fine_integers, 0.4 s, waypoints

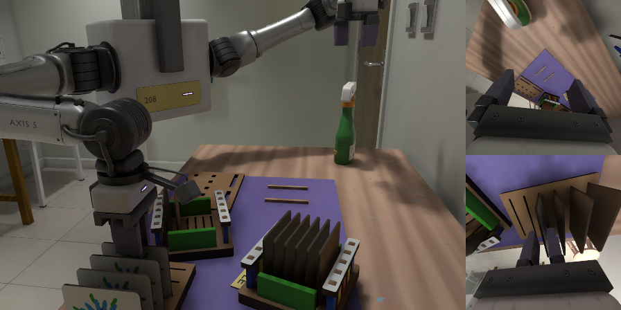R 530 -353 121, 0 0 -100, 62 -78 0, 18. L 450 340 378, 0 0 -100, 95 -31 0, 94. Base. Camera 991 -546 413, -72 61 -32, 66 75 -3
52977,-35253,12106,-29650,-10384,63,1779,44985,33973,37815,-25417,-18447,-44,9400,0,0,0

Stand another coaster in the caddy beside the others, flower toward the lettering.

52990,-35201,11270,-29657,-10382,51,1779,45026,33981,37798,-25431,-18443,34,9400,-21,34,-1
